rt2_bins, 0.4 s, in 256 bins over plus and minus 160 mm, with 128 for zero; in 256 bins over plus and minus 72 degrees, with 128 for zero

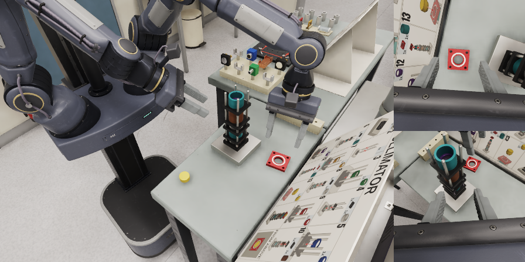R 442 97 201, 47 56 -68, 77 -64 0, 46. L 614 213 115, 7 -25 -97, -96 -28 1, 64. Base. Camera 834 -220 630, -56 41 -72, 67 74 -9

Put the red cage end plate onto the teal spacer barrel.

0 136 75 92 112 140 132 156 128 128 109 129 127 128 106 128 128 128
